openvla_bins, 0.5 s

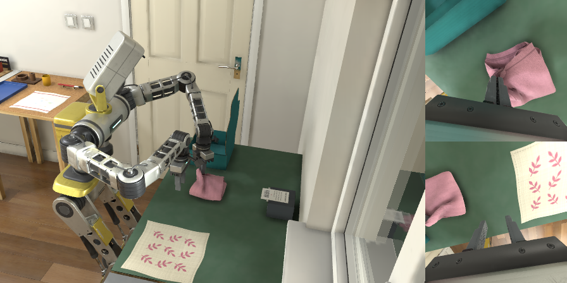R -130 171 1614, -5 86 51, -28 48 -83, 41. L -48 134 1856, -5 86 50, 56 44 -70, 3. Base. Camera 1124, 5 -86 -51

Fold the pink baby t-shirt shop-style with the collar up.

128 128 128 128 128 128 95 119 131 143 130 89 105 13 128 128 128
